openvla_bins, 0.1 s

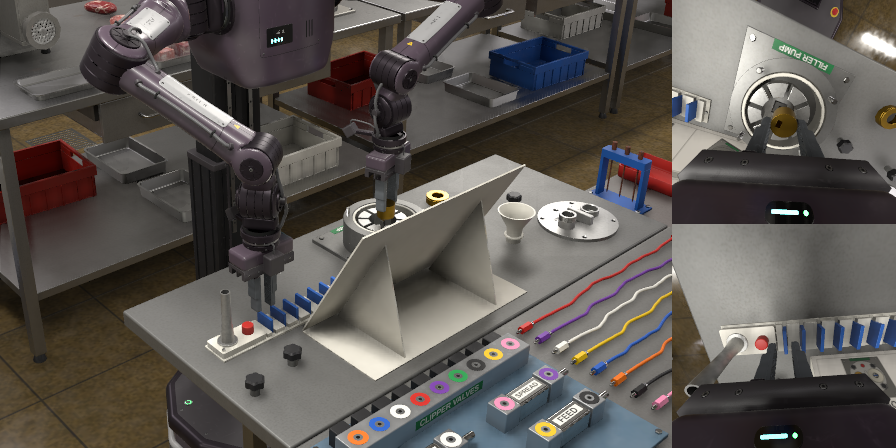R -132 139 1698, -1 88 48, 74 -32 60, 21. L 105 -48 1957, -1 87 48, 52 -41 75, 37. Base. Camera 1013, 1 -87 -49

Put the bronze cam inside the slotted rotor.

129 133 131 128 127 127 48 128 129 129 128 128 128 3 128 128 128
